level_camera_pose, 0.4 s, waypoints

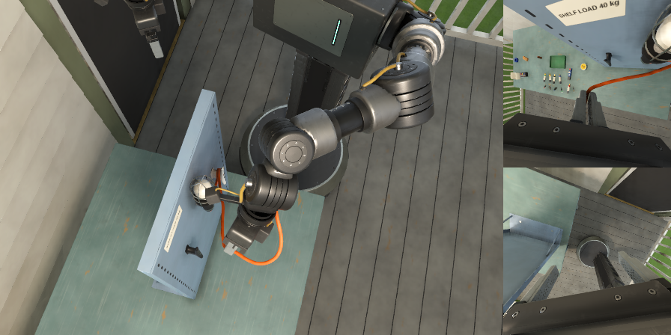R -239 877 693, 1 100 5, -27 -5 96, 110. L -38 882 167, -36 88 -32, 37 44 82, 6. Camera 2233, 0 93 36, 100 0 0
R440719423501600505473495596110 L491721292464588468537544582006

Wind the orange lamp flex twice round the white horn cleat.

R440720423502600505472496596110 L486748282467588465536546581000
